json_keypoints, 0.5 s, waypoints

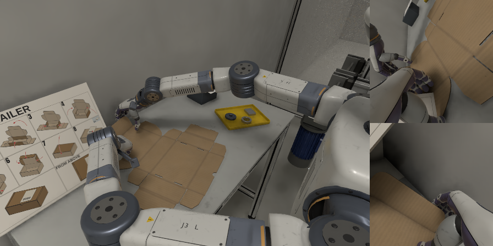R 802 -138 44, 6 1 -100, 99 10 6, 70, tips 15 5 124, 21 89 125, 4 89 125, -12 90 121, -28 91 109. L 697 29 22, 34 3 -94, -12 99 -1, 62, tips 15 -9 125, 22 -88 125, 4 -84 125, -13 -85 121, -28 -87 109. Base. Camera 171 492 675, 41 -71 -57, -84 -54 7
{"right": {"points": [794.2, -139.3, 163.9, 757.0, -143.1, 41.4, 846.1, -133.9, 46.9], "thumb": [15.1, 4.6, 124.5], "index": [21.3, 89.4, 125.4], "middle": [4.0, 89.4, 125.2], "ring": [-12.2, 89.6, 121.5], "little": [-27.8, 91.2, 108.6]}, "left": {"points": [656.5, 25.3, 134.9, 691.7, 69.4, 21.3, 701.8, -12.1, 22.5], "thumb": [15.1, -9.0, 124.5], "index": [21.8, -88.2, 125.1], "middle": [4.0, -84.1, 125.0], "ring": [-13.0, -84.5, 121.1], "little": [-27.9, -87.0, 108.9]}, "base": [0.0, 0.0, 0.000]}

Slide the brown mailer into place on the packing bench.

{"right": {"points": [798.2, -137.9, 144.4, 759.0, -142.6, 22.6, 847.7, -133.4, 26.4], "thumb": [15.2, 4.1, 124.4], "index": [21.3, 89.0, 125.4], "ring": [-12.2, 89.5, 121.5], "little": [-27.8, 91.2, 108.8]}, "left": {"points": [659.4, 28.6, 128.1, 695.1, 67.1, 15.1, 703.6, 0.6, 15.1], "thumb": [14.9, -9.1, 124.6], "index": [20.2, -78.6, 125.7], "middle": [3.9, -83.9, 125.0], "ring": [-13.0, -84.7, 121.1]}}
